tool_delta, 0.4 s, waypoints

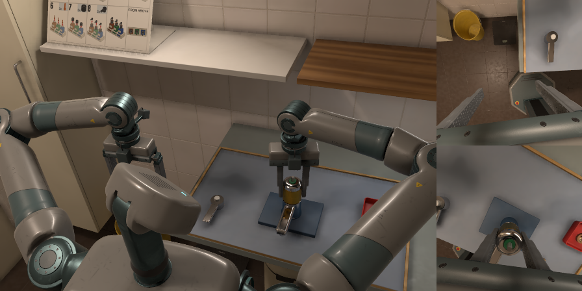R 142 852 837, 0 100 0, 100 0 -8, 53. L -285 790 831, 0 100 0, 96 0 -29, 128. Camera 965, -5 62 78, 100 8 0

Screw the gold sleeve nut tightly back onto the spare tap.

R500500500501500618490 L500500500500500500500
